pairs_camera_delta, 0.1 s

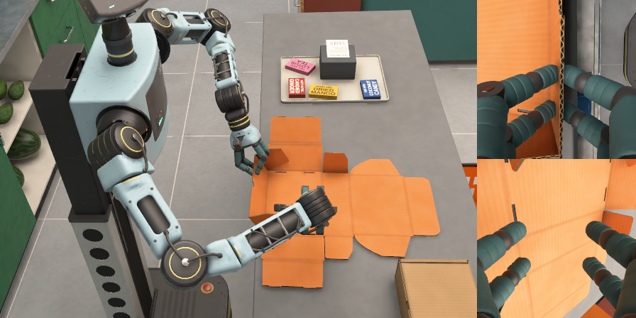R 184 129 1450, 9 12 99, 3 -99 11, 50, tips 19 -33 131, 19 33 131, -19 33 131, -19 -33 131. L 53 30 1650, 35 88 31, -91 24 34, 0, tips 18 9 128, 19 -4 126, -19 -6 127, -19 7 127. Base. Camera 2070, -5 -73 -68

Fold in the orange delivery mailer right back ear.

R: position x=+46 y=+49 z=-18 rotation rx=+1.8 ry=+0.3 rz=-0.2 grip=+1 thumb thumb_x=+0 thumb_y=+0 thumb_z=+0 index index_x=+0 index_y=+0 index_z=+0 middle middle_x=+0 middle_y=+0 middle_z=+0 ring ring_x=+0 ring_y=+0 ring_z=+0 | L: position x=+1 y=-3 z=+0 rotation rx=-2.5 ry=+0.1 rz=+0.1 thumb thumb_x=+0 thumb_y=-17 thumb_z=-10 index index_x=+0 index_y=+24 index_z=-16 middle middle_x=+0 middle_y=+28 middle_z=-20 ring ring_x=+0 ring_y=-30 ring_z=-22 | base forward=+0 left=+0 turn_left=+0.0
